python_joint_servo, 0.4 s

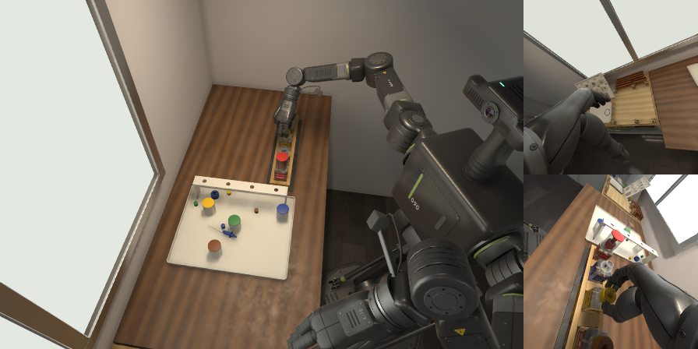R joints 99 108 -116 77 130 -68 -90, 230 -616 124, -1 0 -100, 68 73 -1, 24, tips 14 28 124, 24 67 125, 6 67 125, -10 40 58, -21 40 52. L joints 109 39 -55 87 74 -112 40, 478 234 561, 0 0 -100, -100 0 0, 96, tips 15 12 123, 21 -106 124, 4 -106 125, -13 -107 122, -28 -104 102. Torso joints 353. Base. Camera 618 339 1154, -17 -59 -79, -96 28 0
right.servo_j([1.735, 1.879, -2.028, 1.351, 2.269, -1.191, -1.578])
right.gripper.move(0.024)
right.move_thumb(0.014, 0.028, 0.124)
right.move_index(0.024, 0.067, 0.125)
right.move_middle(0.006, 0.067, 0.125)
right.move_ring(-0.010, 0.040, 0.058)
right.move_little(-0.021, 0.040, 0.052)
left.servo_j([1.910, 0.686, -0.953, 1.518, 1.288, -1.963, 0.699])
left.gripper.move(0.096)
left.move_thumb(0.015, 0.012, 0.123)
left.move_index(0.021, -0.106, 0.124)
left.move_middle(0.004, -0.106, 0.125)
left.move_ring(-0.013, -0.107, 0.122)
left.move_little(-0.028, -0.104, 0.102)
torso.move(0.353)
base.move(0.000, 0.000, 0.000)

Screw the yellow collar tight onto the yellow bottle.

right.servo_j([1.480, 2.057, -1.894, 1.705, 2.008, -0.607, -0.729])
right.move_thumb(0.015, 0.027, 0.124)
right.move_index(0.024, 0.069, 0.125)
right.move_middle(0.006, 0.068, 0.125)
right.move_ring(-0.010, 0.040, 0.059)
left.servo_j([1.910, 0.685, -0.954, 1.518, 1.287, -1.962, 0.700])
